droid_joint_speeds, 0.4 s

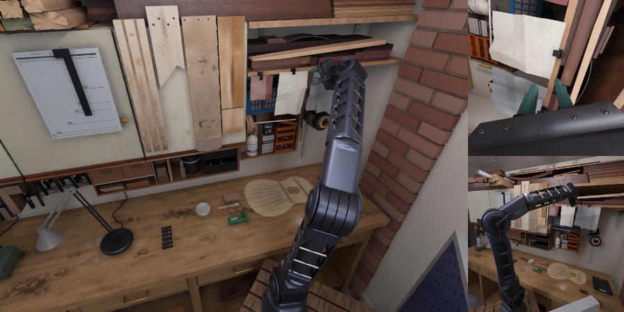R joints 54 -15 -25 83 41 50 19, 282 -610 840, 68 -69 -26, 47 13 87, 33. Camera 61 489 1138, 41 -72 -56, -87 -49 -1

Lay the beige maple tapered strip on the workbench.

[-0.06, 0.40, -0.60, -0.42, 1.01, 0.22, 0.09, 0.70]
